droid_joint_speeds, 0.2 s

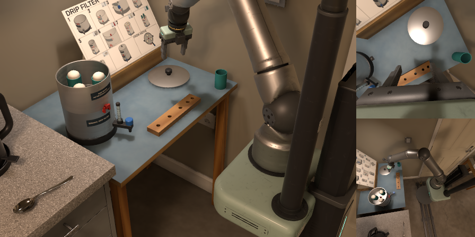R joints 25 38 0 90 2 40 0, 601 -257 991, 20 -7 -98, -44 -90 -3, 71. Torso joints 574. Base. Camera -284 891 1809, 48 -63 -61, -80 -60 -1

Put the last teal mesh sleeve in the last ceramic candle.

[0.42, 0.18, -0.05, -0.07, 0.11, 0.06, -0.21, 0.36, 0.000, 0.000, 0.000, 0.00]
